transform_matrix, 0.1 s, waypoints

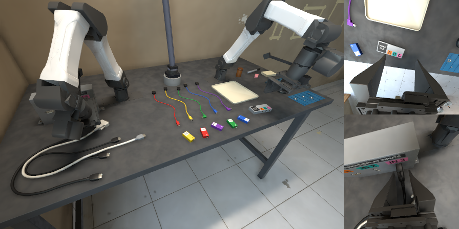R 173 -451 67, -68 2 -74, 1 100 2, 35. L 396 295 101, -13 0 -99, 0 100 0, 75. Camera 772 -369 437, -70 34 -62, 42 91 3
right matrix: -0.736 0.014 -0.676 0.173 -0.002 1.000 0.023 -0.451 0.677 0.018 -0.736 0.067; gripper: 0.035
left matrix: -0.992 0.003 -0.127 0.396 0.002 1.000 0.004 0.295 0.127 0.004 -0.992 0.101; gripper: 0.075

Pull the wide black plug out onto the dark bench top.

right matrix: -0.736 0.014 -0.676 0.167 -0.002 1.000 0.023 -0.450 0.677 0.018 -0.736 0.061
